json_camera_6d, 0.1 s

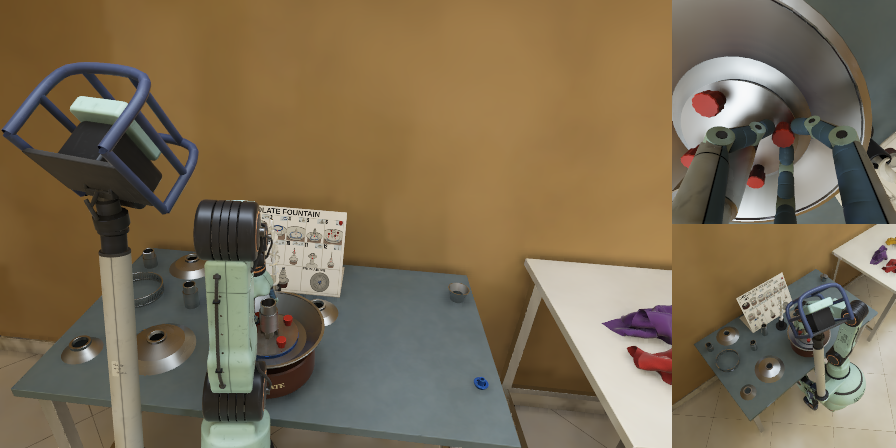R -219 255 1154, -3 88 47, 14 -46 88, 24, tips 0 -21 146, 18 7 145, -16 13 146. Base. Camera 913, 4 -88 -47
{"arm": {"position": [-0.219, 0.255, 1.154], "rotation": [-0.990, -0.095, 0.108, 0.140, -0.459, 0.877], "gripper": 0.024, "thumb": [0.000, -0.021, 0.146], "index": [0.018, 0.007, 0.145], "middle": [-0.016, 0.013, 0.146]}, "base": [0.000, 0.000, 0.000]}

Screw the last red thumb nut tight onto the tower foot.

{"arm": {"position": [-0.219, 0.255, 1.154], "rotation": [-0.999, -0.023, -0.028, -0.014, -0.469, 0.883], "gripper": 0.024, "thumb": [0.000, -0.021, 0.146], "index": [0.018, 0.007, 0.145], "middle": [-0.015, 0.013, 0.145]}, "base": [0.000, 0.000, 0.000]}
